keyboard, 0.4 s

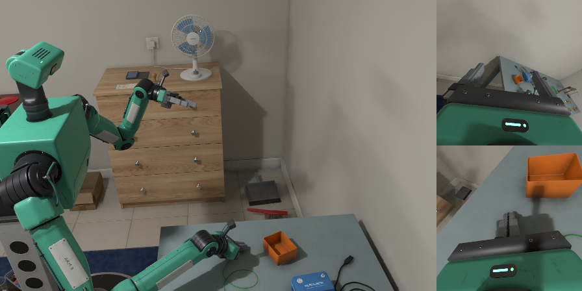R 42 1052 1035, 62 59 52, 64 1 -77, 3. L -148 670 1458, 92 22 -33, -21 -43 -88, 110. Camera 1068, -2 51 86, 100 4 0

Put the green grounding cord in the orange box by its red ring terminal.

R> a1 r37 s4 x3
